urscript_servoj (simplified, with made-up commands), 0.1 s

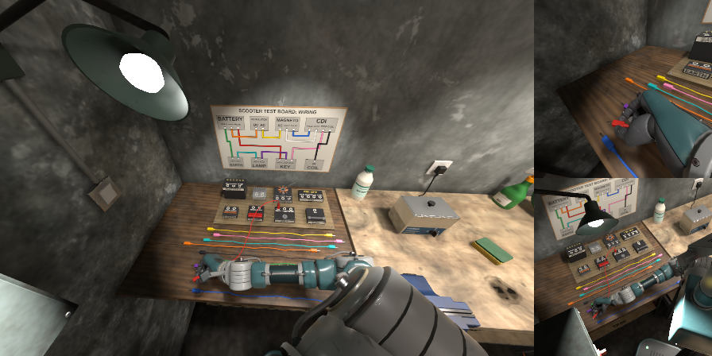R joints 8 37 -49 106 -3 -35 97, 467 -20 18, 18 64 -74, 96 -26 1, 0, tips 16 36 124, 16 58 125, 6 44 66, -10 41 58, -22 41 53. Torso joints 838. Base. Camera 117 -57 717, 58 -47 -66, -63 -77 0
servoj([0.1320, 0.6385, -0.8507, 1.8465, -0.0550, -0.6161, 1.6905])
rq_move(255)
set_thumb([0.016, 0.036, 0.124])
set_index([0.016, 0.058, 0.125])
set_middle([0.006, 0.044, 0.066])
set_ring([-0.010, 0.041, 0.058])
set_little([-0.022, 0.041, 0.053])
set_torso([0.838])
set_base([0.000, 0.000, 0.0000])

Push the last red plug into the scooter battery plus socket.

servoj([0.1433, 0.6499, -0.8521, 1.8768, -0.0392, -0.6511, 1.6804])
set_thumb([0.018, 0.050, 0.119])
set_index([0.018, 0.045, 0.120])
set_middle([0.006, 0.044, 0.064])
set_ring([-0.010, 0.041, 0.057])
set_little([-0.022, 0.042, 0.052])
set_base([0.000, 0.000, -0.0002])
